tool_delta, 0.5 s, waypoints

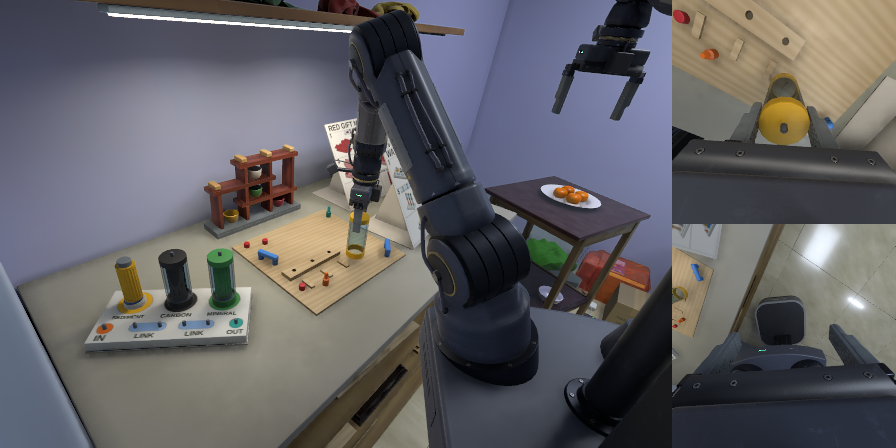R 541 117 750, 0 100 0, 99 0 -13, 110. L 103 466 817, 0 100 0, 28 0 96, 53. Base. Camera 603, 4 50 86, 100 -8 0

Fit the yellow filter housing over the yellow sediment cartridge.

R499500500500500500500 L569426416500500436496 B500500500
